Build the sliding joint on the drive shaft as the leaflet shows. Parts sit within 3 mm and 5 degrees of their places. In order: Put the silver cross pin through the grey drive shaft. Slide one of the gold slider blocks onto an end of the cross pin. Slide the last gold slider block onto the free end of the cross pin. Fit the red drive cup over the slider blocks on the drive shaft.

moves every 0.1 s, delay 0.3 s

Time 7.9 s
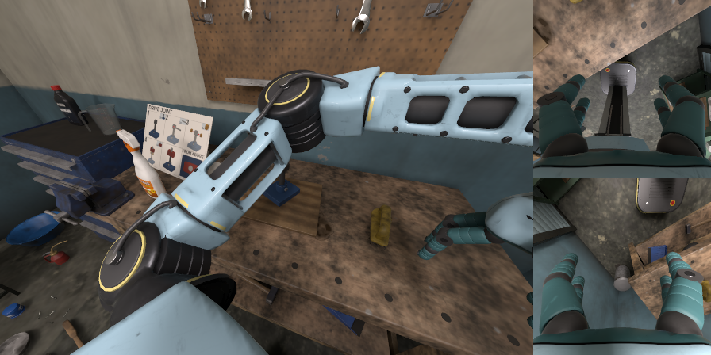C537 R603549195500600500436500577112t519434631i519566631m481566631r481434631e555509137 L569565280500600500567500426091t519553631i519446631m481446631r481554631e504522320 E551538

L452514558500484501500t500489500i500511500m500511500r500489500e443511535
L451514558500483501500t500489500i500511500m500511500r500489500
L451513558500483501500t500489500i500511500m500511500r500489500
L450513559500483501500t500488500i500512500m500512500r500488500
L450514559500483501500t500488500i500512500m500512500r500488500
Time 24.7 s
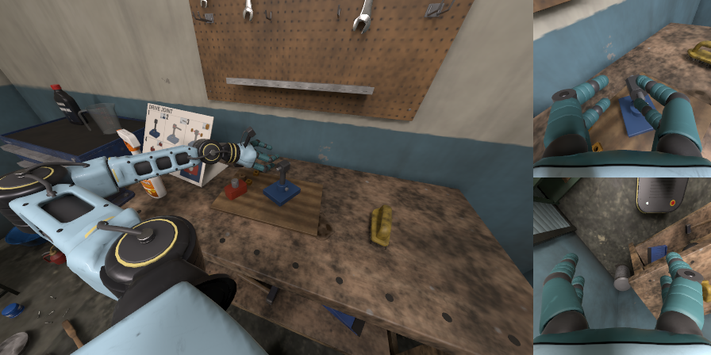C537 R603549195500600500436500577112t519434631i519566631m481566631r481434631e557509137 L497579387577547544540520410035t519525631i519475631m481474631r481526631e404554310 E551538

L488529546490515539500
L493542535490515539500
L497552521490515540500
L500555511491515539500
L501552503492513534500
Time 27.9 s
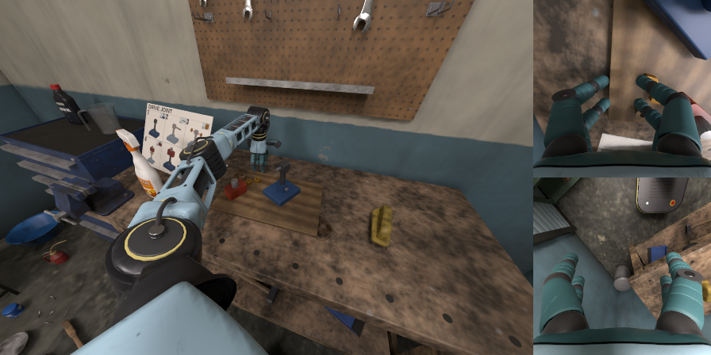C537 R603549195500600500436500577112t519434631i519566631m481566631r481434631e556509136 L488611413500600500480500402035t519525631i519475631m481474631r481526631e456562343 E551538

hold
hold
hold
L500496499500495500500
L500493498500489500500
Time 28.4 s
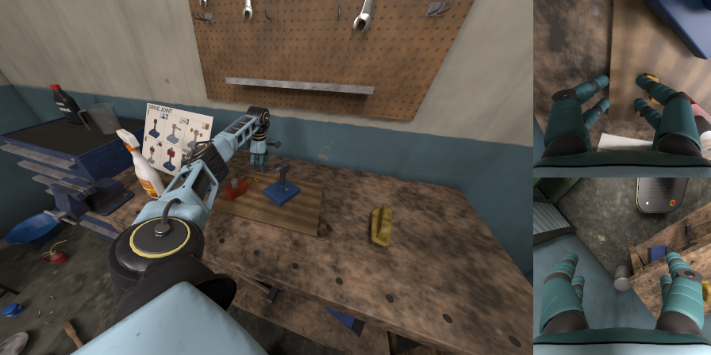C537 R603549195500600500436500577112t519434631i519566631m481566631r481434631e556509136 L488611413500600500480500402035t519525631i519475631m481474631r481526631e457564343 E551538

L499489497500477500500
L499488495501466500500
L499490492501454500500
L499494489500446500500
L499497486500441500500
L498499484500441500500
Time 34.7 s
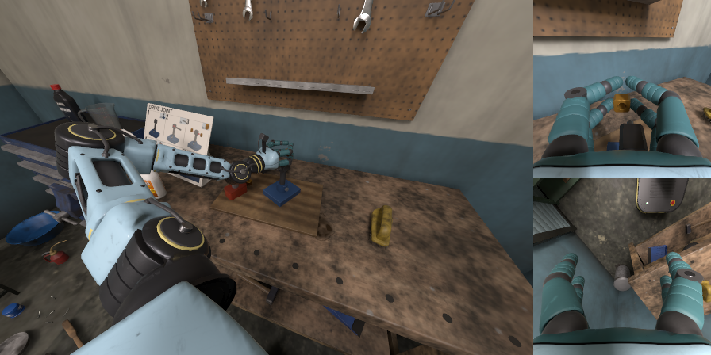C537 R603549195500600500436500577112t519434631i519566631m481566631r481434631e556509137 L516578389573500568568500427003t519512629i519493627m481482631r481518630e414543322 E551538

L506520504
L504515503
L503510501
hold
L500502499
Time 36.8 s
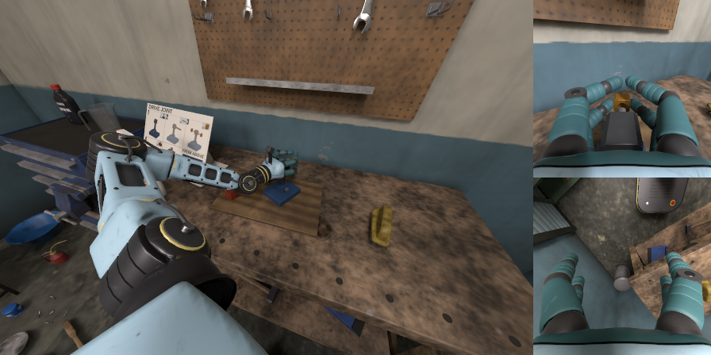C537 R603549195500600500436500577112t519434631i519566631m481566631r481434631e556509136 L519586390573498568568499427003t519512629i519493627m481482631r481518630e418549327 E551538

L497500498
L498500498
hold
L499499497
hold
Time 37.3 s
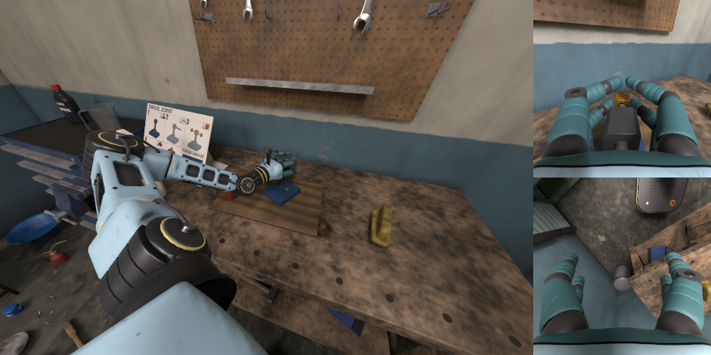C537 R603549195500600500436500577112t519434631i519566631m481566631r481434631e556509136 L518586389573497568568499427003t519512629i519493627m481482631r481518630e417548326 E551538

L498499497
L496499496
L494499495
L493499494
L494499494
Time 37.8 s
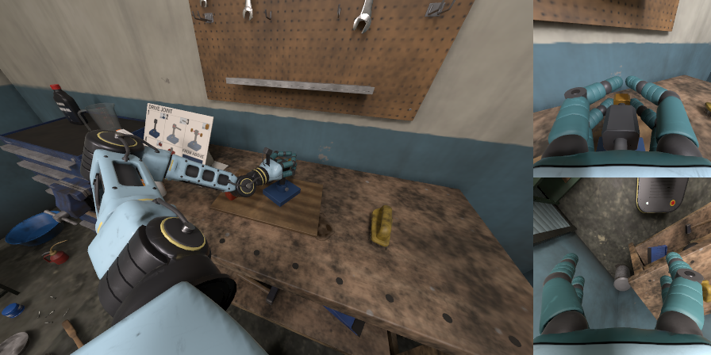C537 R603549195500600500436500577112t519434631i519566631m481566631r481434631e556509136 L518587388573497568568499427003t519512629i519493627m481482631r481518630e417547326 E551538

L495499495
hold
hold
hold
hold
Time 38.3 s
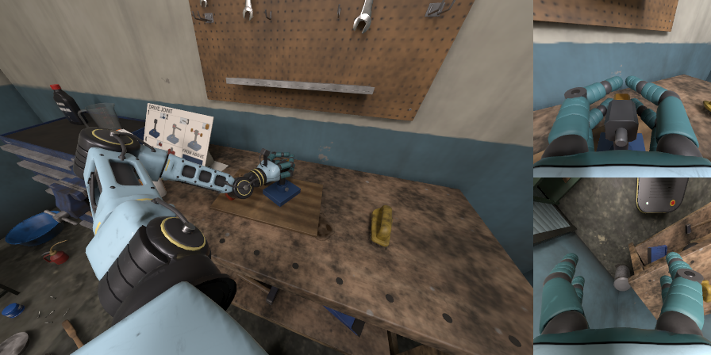C537 R603549195500600500436500577112t519434631i519566631m481566631r481434631e556509136 L515587386573497568568499427003t519512629i519493627m481482631r481518630e416546325 E551538

hold
Lt500502500i500497501m500509497r500492497
Lt500509501i500489503m500500499r500501499
Lt500517502i500479504m500490500r500511500
Lt500518502i500478503m500486500r500514501
Lm500486501r500513501
Lm500492500
Li500496500m500497500r500503500
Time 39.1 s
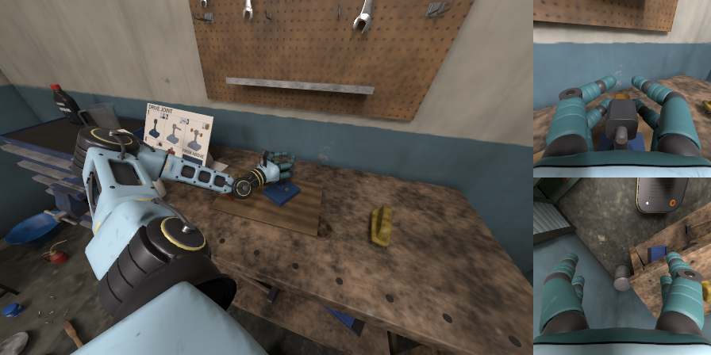C537 R603549195500600500436500577112t519434631i519566631m481566631r481434631e556509136 L515586386573497568568499427033t519526631i519477631m481475631r481525631e416546325 E551538

hold
L499497499
L499492499
L500484499
L500475499
L499471499499500502500t500495500i500505500m500505500r500495500
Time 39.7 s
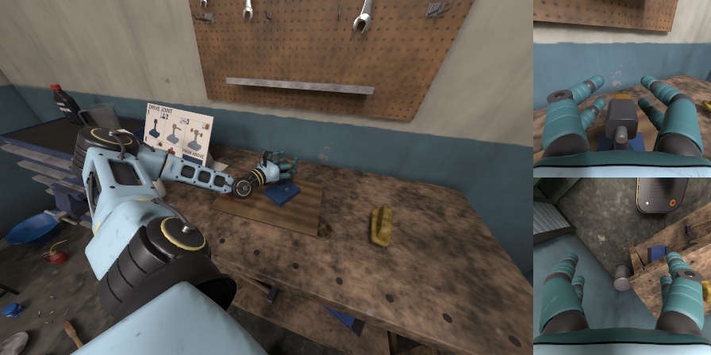C537 R603549195500600500436500577112t519434631i519566631m481566631r481434631e556509136 L515586386573497568568499427047t519532631i519469631m481468631r481532631e416545324 E551538

L498472499497500504500
L495479500493500508500t500495500r500495500
L492486501488500514500t500495500i500505500m500505500r500495500
L488492503482500520500t500495500i500505500m500505500r500495500
L485494503477501525500m500505500
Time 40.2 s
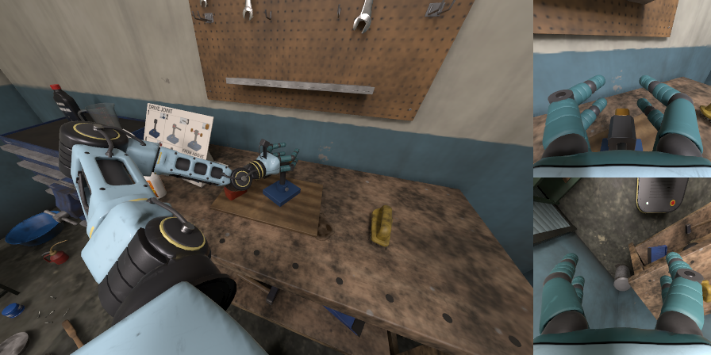C537 R603549195500600500436500577112t519434631i519566631m481566631r481434631e556509137 L515577387573501568568500427040t519528631i519472631m481471631r481529631e414539320 E551538

L485495502474501528500t500496499i500505499m500505499r500494499
L487494501472501530500t500499500i500500501m500501500r500499500
L491494500472502530500i500500501r500499500e573421477
L492494501472501529500i500499500e563449487
L489496503473500530500e547475500
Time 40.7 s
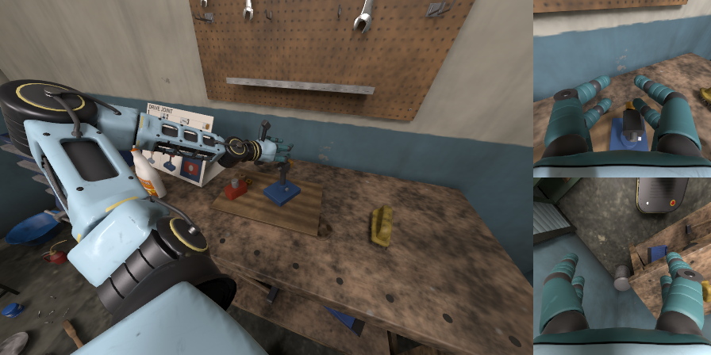C537 R603549195500600500436500577112t519434631i519566631m481566631r481434631e557509136 L509576389567540563569500427028t519522631i519478631m481478631r481522631e423513311 E551538

L483498506473499531500e534494514
L481498508473498532500e529506526
L481498508472498532500e528515536
L482498507472494530500e530521540
L482498506474487526500e530525539
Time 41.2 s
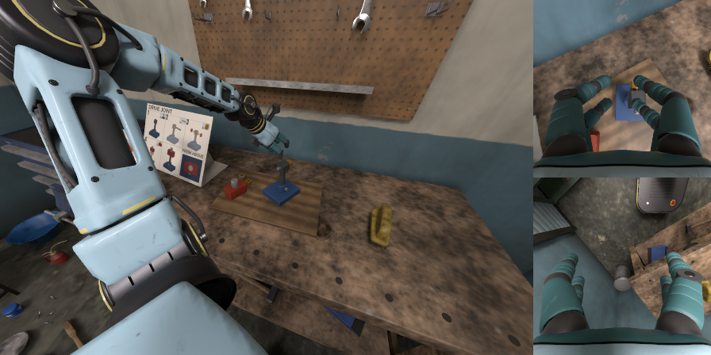C537 R603549195500600500436500577112t519434631i519566631m481566631r481434631e556509137 L504575389542582538567500426029t519522631i519477631m481477631r481522631e442500312 E551538

L482499505477476520500e524526534
L481499505483463513500e512525527
L480500505489452507500e499524521
L479500504494444503500e492518513
L480500504497440501500e492509505
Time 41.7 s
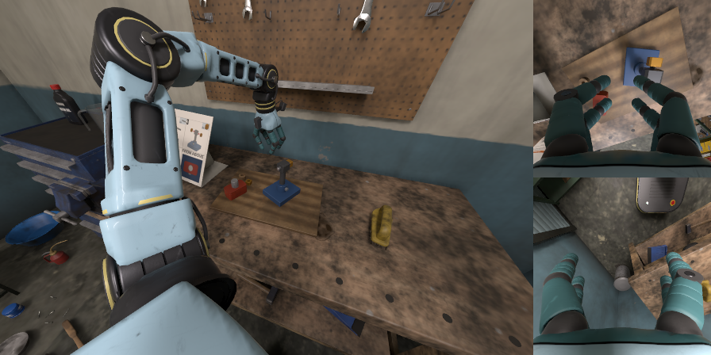C537 R603549195500600500436500577112t519434631i519566631m481566631r481434631e556509136 L497575391506600507578500438029t519522631i519477631m481477631r481522631e451509325 E551538

L481500504499439500500e495501500
L482499503500438500500e494500499
L482499503500437500500e494498497
L482499503500435499500
L481500504500434496500
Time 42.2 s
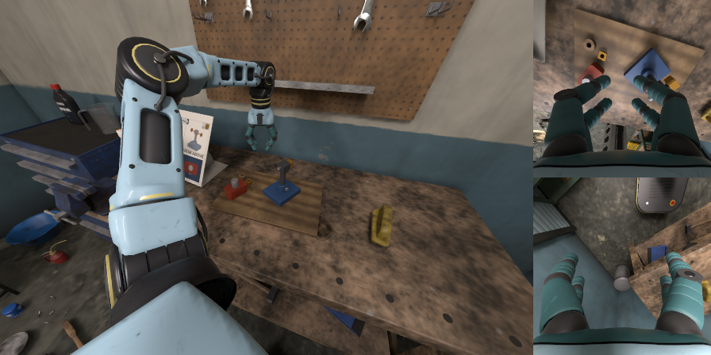C537 R603549195500600500436500577112t519434631i519566631m481566631r481434631e556509136 L490575393500600500599500511029t519522631i519477631m481477631r481522631e449513328 E551538

L481500504501434493500e483499493
L481500503501435489500
L481503502502436486500
L482509502503438484500
L483520502503440484500
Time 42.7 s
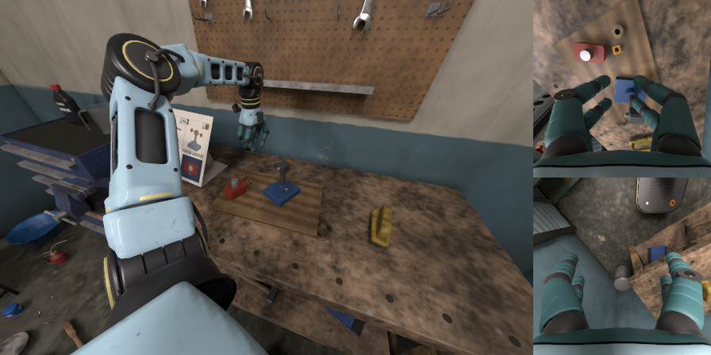C537 R603549195500600500436500577112t519434631i519566631m481566631r481434631e556509136 L482575395505600502553496585029t519522631i519477631m481477631r481522631e443512326 E551538

L486533501503442484500
L489545500503442483500e487496488
L493554499504442483500e497494492
L496556498504445484500e509493498
L498554497504452486500
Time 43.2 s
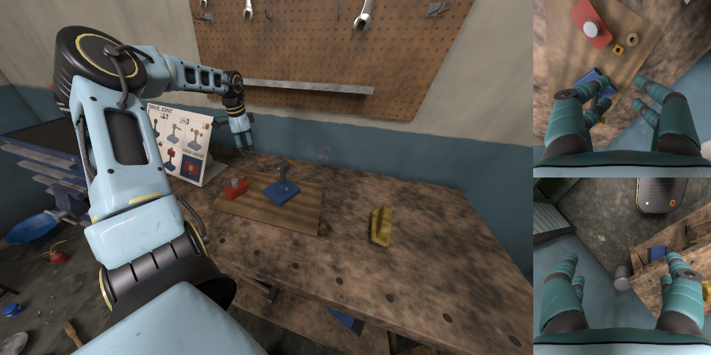C537 R603549195500600500436500577112t519434631i519566631m481566631r481434631e557509137 L477582397519597517470489595029t519522631i519477631m481477631r481522631e435510319 E551538

L499547496503461489500
L499538497502473492500
L499528498501484495500
L499518498
L499510499
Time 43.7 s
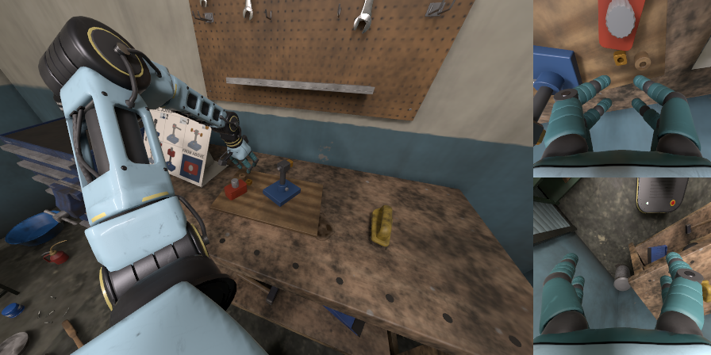C537 R603549195500600500436500577112t519434631i519566631m481566631r481434631e556509137 L475603397520591535416497554029t519522631i519477631m481477631r481522631e441508320 E551538

hold
L500502499
hold
hold
hold
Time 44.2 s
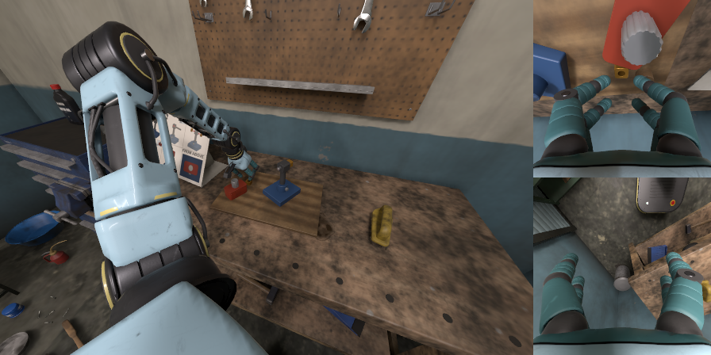C537 R603549195500600500436500577112t519434631i519566631m481566631r481434631e556509136 L475609397519591538411500545029t519522631i519477631m481477631r481522631e443509322 E551538

L500501500500499500500
L501504501
L502510504500498500500
L504516506
L504520507501498500500
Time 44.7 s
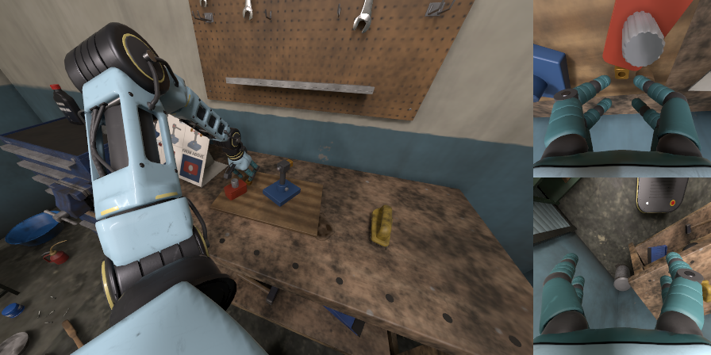C537 R603549195500600500436500577112t519434631i519566631m481566631r481434631e556509136 L475610397519591538411500545029t519522631i519477631m481477631r481522631e444509323 E551538

L504521507t500495500i500504500m500505500r500495500
L502517506
L501512504500500500500t500495500r500495500
Lt500499500i500504500m500505500r500495500
L500502500t500498500i500501500m500501500r500499500
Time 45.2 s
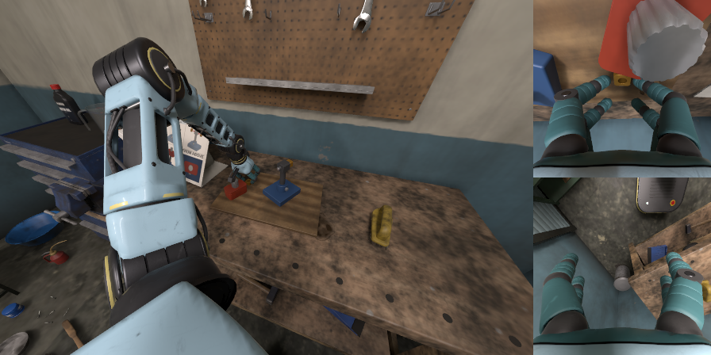C537 R603549195500600500436500577112t519434631i519566631m481566631r481434631e556509136 L477617400518591538410500543024t519519631i519479631m481480631r481519631e448513328 E551538

Lt500496498i500506498m500505498r500495498
Lt500492497i500511496m500509496r500491496
Lt500491497i500513496m500511496r500489496
hold
Lt500494498i500509498m500501500r500499500
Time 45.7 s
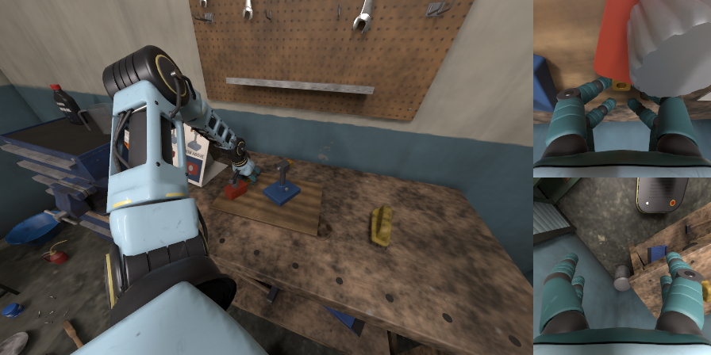C537 R603549195500600500436500577112t519434631i519566631m481566631r481434631e556509137 L477619401518591538410499543020t519517631i519481631m481486629r481513630e448515329 E551538

Lt500496499i500505499m500495502r500505502
hold
hold
L500494499t500495499i500507498m500499500r500500499
L500486499t500494498i500508497m500502499r500498499
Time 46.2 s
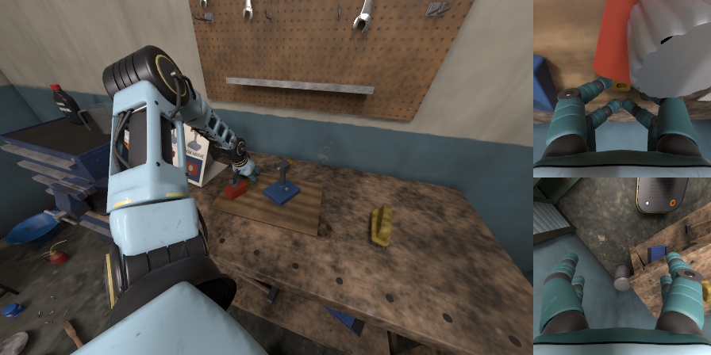C537 R603549195500600500436500577112t519434631i519566631m481566631r481434631e556509136 L477619400518591538410500543020t519517631i519481631m481489629r481510629e448515329 E551538

L500475500500504501500t500495499i500507498m500501500r500499500
L499465499500509503500t500497499i500505499m500499501r500502501
L499457499499520506500m500498501
L499451500498531509500t500496499i500506498r500501500
L500447499497543512500i500508498m500501500r500499500
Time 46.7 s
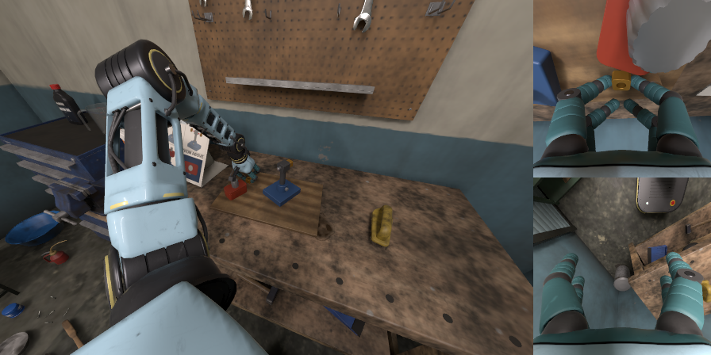C537 R603549195500600500436500577112t519434631i519566631m481566631r481434631e556509136 L477613400518591538411499546020t519517631i519481631m481489629r481510629e446512326 E551538

L501445499496551514500t500495498i500509497m500502499r500498499
L503450496496556515500t500494498i500510497m500503499r500497499
L505459492496559516500i500511496m500504498r500496498
L508473488496559516500t500493498i500512496r500496499
L510485486496560517500m500503499r500497499
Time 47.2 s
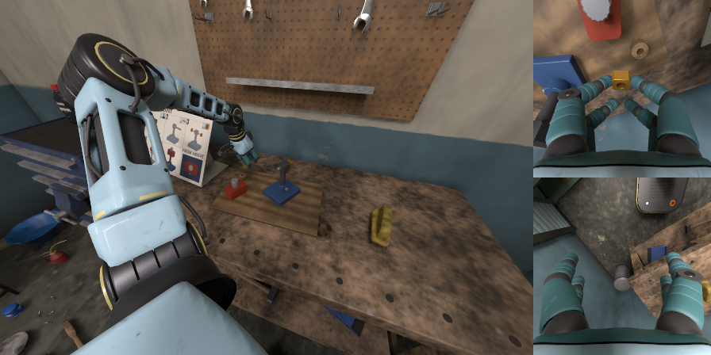C537 R603548195500600500436500577112t519434631i519566631m481566631r481434631e557509136 L478593400520595523450490586020t519517631i519481631m481489629r481510629e436513323 E551538

L511493484496561516500
L511497484496563515500
L511498483498565513500
L511499483499566510500
L511499482500566506500
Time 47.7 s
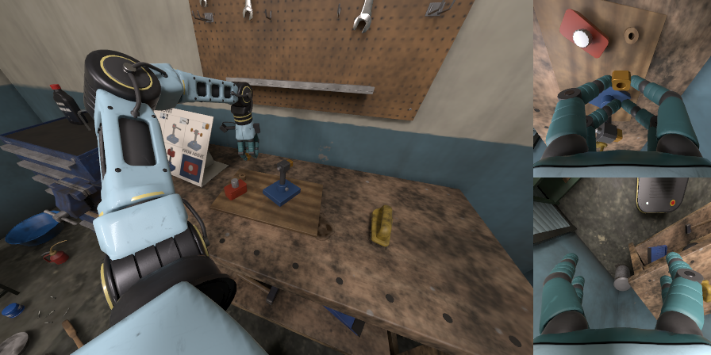C537 R603549195500600500436500577112t519434631i519566631m481566631r481434631e556509136 L482586394509600504533493594019t519517631i519481631m481492628r481507628e438518327 E551538

L511499482500566503500
L511499482500564501500
L511499482500563500500
L510499483500563500500
L510499483501562499500
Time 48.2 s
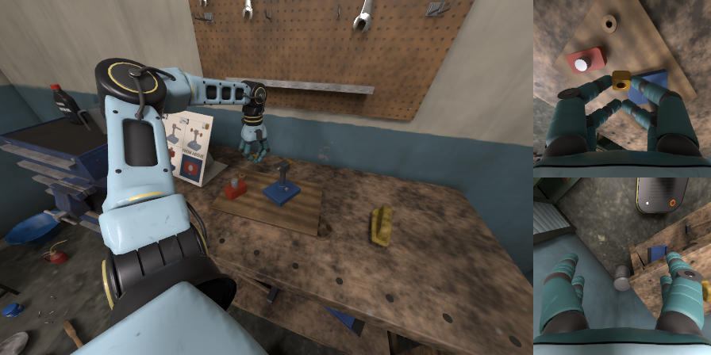C537 R603549195500600500436500577112t519434631i519566631m481566631r481434631e556509136 L486586388500600500595500531019t519517631i519481631m481492628r481507628e438520329 E551538

L510499482504560498500
L509499482507555495500e478512495
L509499481514544491500e466516488
L509499481519533485500e457514478
L510500480525520479500e453505465
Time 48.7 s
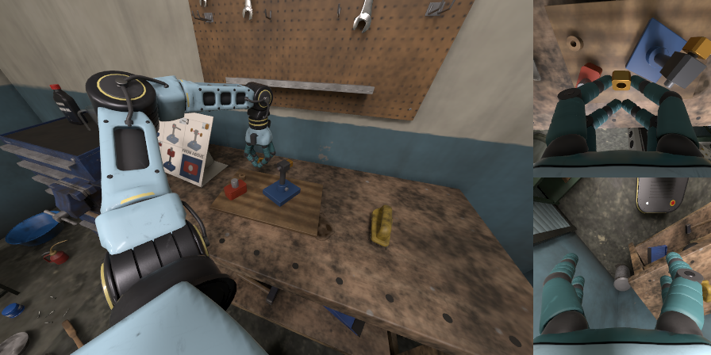C537 R603549195500600500436500577112t519434631i519566631m481566631r481434631e556509136 L490586381502600503586499450019t519517631i519481631m481492628r481507628e432525329 E551538

L510500480527510474500
L508501480528503470500
L507501481527501468500
L504503483526500469500
L502505485524500470500e473511462
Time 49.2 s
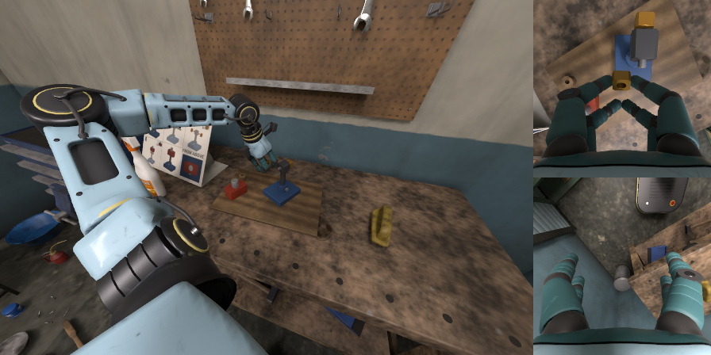C537 R603549195500600500436500577112t519434631i519566631m481566631r481434631e557509136 L495587375532589532567502426019t519517631i519481631m481492628r481507628e416525315 E551538

L502512488522501473500e466546475
L504520492519501475500
L507522497515501481500t500495499i500509497m500498501r500502501
L510518501511501487500t500498499i500505498m500495502r500505502
L511511503t500497499i500506498e496541505
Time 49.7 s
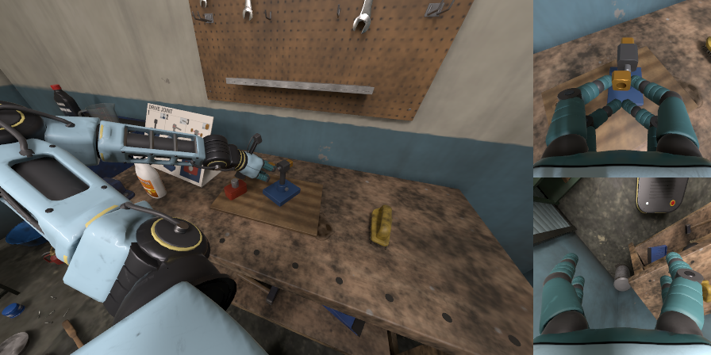C537 R603549195500600500436500577112t519434631i519566631m481566631r481434631e556509137 L497589372561555557568501427019t518517631i519481631m481492628r481507628e403534301 E551538

L509505504t500497499i500505498m500496501r500504501e500524506
L506502503
hold
hold
L499499500
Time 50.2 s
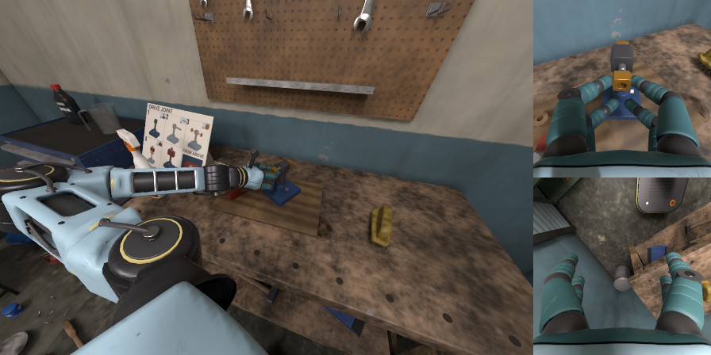C537 R603549195500600500436500577112t519434631i519566631m481566631r481434631e556509137 L500594373567542561567500426020t518517631i519481631m481487630r481512629e400552302 E551538

hold
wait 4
L500499499500501500500
L500499500500502499500
L502499501e501502502
L503499503499502499500e502503504
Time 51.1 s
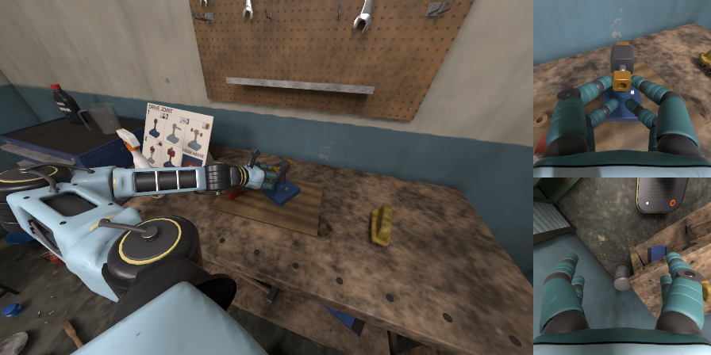C537 R603548195500600500436500577112t519434631i519566631m481566631r481434631e557509137 L501594373567542561567500426020t518517631i519481630m481487630r481512629e400552302 E551538

L504498503
L503498502
L502499501
hold
L501500500
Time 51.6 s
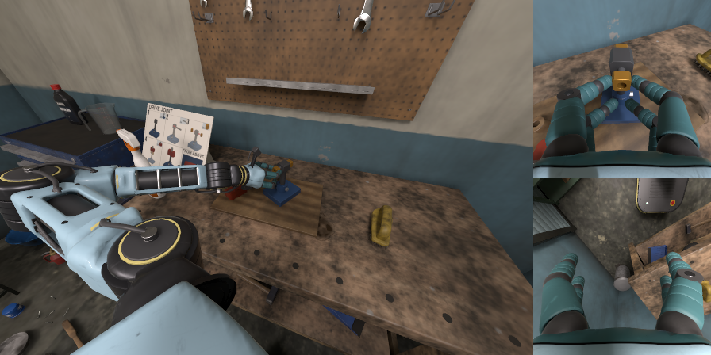C537 R603549195500600500436500577112t519434631i519566631m481566631r481434631e557509137 L502594374569542559566499425020t518517631i519481630m481487630r481512629e400552303 E551538

hold
L500500500
L500500501
L501499501
L502499501
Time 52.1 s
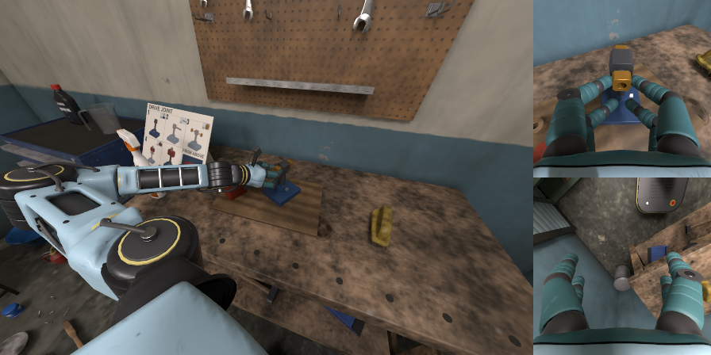C537 R603549195500600500436500577112t519434631i519566631m481566631r481434631e557509137 L502594374569542559566498425020t518517631i519481630m481487630r481512629e401553304 E551538

hold
L501499500
hold
hold
hold
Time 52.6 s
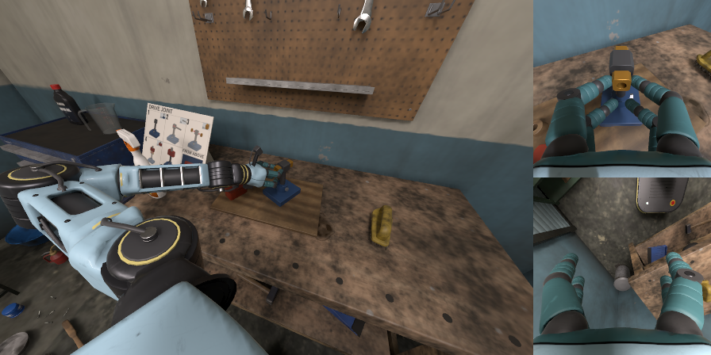C537 R603549195500600500436500577112t519434631i519566631m481566631r481434631e557509137 L503594375569542559566498425020t518517631i519481630m481487630r481512629e401553305 E551538

L501500500
L502500501t500498499i499504499
L502500501t500499500i500501500
L502500501t500501500i500499500m500499500r500501500
Lt500503500i500497500m500496500r500504500
Lt500505500i500495500m500494500r500506500
Lt500511500i500488500m500487501r500514501
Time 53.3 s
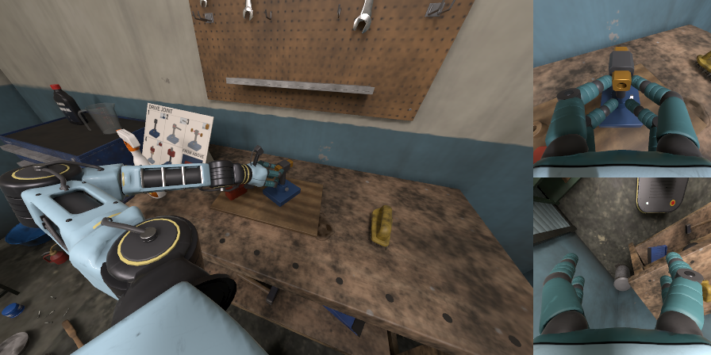C537 R603549195500600500436500577112t519434631i519566631m481566631r481434631e557509137 L504594375569542559566498425022t518518631i519480631m481487630r481512629e401553305 E551538

Lt500509500i500492500m500488501r500513501
Li500496500
Lm500495501r500506501
Lm500497501
hold
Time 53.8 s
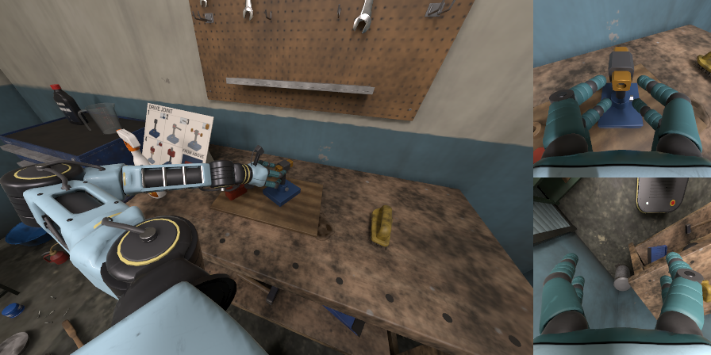C537 R603549195500600500436500577112t519434631i519566631m481566631r481434631e557509137 L504594376569542559566498425042t518529631i519471631m481474630r481526630e402553306 E551538

L497498497t500511500i500488500m500487500r500513500
L491497492499499500500t500523500i500477500m500476500r500524500
L488490489496495500500
L489480488491489500500
L493468492484481501500
L498459497476473502500
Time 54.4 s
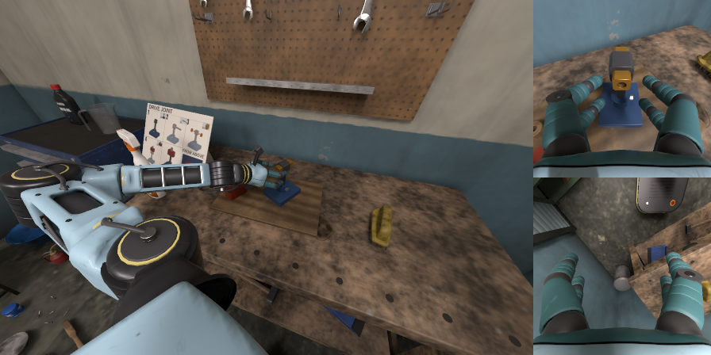C537 R603549195500600500436500577112t519434631i519566631m481566631r481434631e556509136 L502594374568543559566498425069t518544632i519458631m481458632r481542631e400552303 E551538

L503459502470467503500
L507467506466463503500
L510477510465462503500
L512486513464460503500
L513492516464460503500
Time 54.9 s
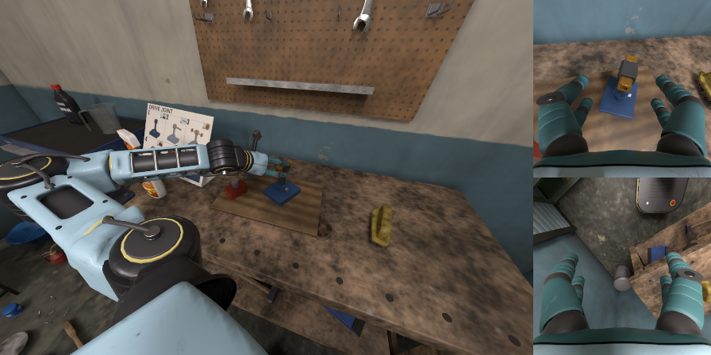C537 R603549195500600500436500577112t519434631i519566631m481566631r481434631e557509137 L500581374548561563586482452087t518552631i519448631m481448631r481552631e405549312 E551538

L514496518464459503500
L514498519464460503500
L514498519465460503500
L512499517467462504500
Re500500500 L510500514471467504500e557498518
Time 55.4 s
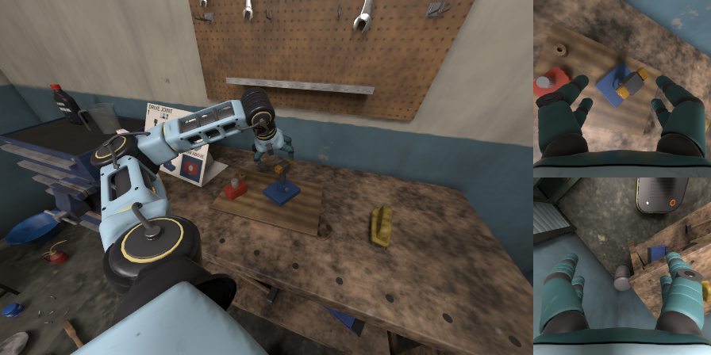C537 R603549195500600500436500577112t519434631i519566631m481566631r481434631e556509136 L503577379516589542596476515088t518552631i519448631m481448631r481552631e429553335 E551538

L508503510478474503500
L505505507486482502500
L502506504492490501500
L500505501
L500504500499498500500
